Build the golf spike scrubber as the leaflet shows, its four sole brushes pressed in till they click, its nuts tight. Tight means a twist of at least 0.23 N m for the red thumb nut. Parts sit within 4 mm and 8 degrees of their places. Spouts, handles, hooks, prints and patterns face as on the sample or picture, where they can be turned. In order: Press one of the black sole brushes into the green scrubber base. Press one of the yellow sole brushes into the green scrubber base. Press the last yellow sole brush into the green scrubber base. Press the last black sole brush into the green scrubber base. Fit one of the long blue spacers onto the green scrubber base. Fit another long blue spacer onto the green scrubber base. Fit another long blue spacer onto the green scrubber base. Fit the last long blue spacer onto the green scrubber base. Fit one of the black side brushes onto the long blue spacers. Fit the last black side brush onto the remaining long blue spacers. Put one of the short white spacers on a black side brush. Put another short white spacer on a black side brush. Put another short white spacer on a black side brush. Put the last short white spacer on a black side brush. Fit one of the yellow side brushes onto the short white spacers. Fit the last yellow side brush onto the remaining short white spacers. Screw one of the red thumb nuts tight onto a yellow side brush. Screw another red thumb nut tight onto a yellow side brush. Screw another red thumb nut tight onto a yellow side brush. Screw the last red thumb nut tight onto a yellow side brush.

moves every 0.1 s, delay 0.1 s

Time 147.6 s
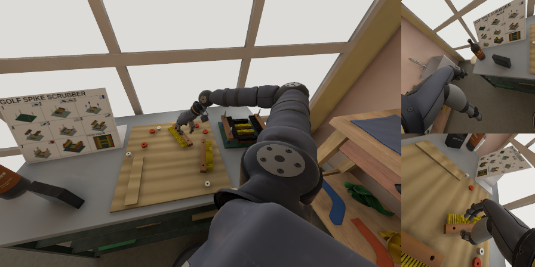C544 R475627382500600507400500491031t515524624i524570625m506570625r490540566l478539560e570557350 L382536224500600500579500439096t515512623i521394624m504394625r487393622l472396602e415513133 E448544

R450504485498500500500
R450504485
R450506484499500501500
R450505485499500501500
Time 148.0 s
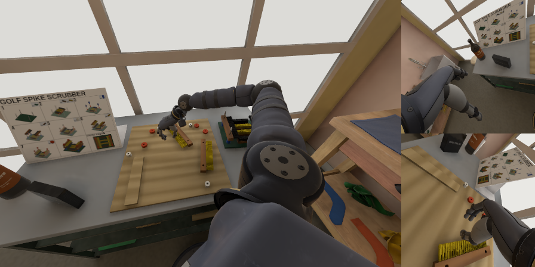C544 R453629375500600505400501491031t515524624i524569626m506570625r490540566l478539560e553558357 L382536224500600500579500439096t515512623i521394624m504394625r487393622l472396602e415513133 E448544

R450504485499500500500
R450504484499500500500e452502506
R450505484499499500500
R450504485499499500500
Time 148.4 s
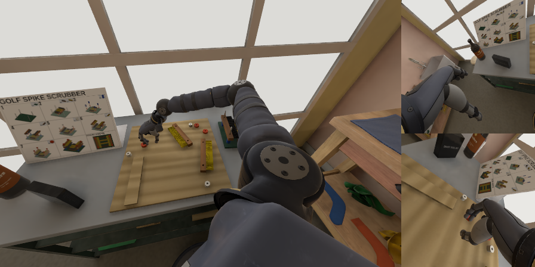C544 R431631368500600503400500491031t515524624i524569626m506570625r490540566l478539560e533559361 L382535224500600500579500439096t515512623i521394624m504394625r487393622l472396602e415512133 E448544

R450505485498500500500
R451505485
R454505485499500501500
R468510490e466506491
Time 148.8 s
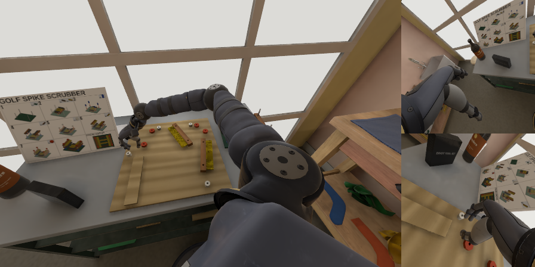C544 R409633362501600500400501490031t515524624i524569626m506570625r490540566l478539560e512562359 L382535224500600500579500439096t515512623i521394624m504394625r487393622l472396602e415512133 E448544

R484514495e482506493
R495510499
hold
R501500501500500500500
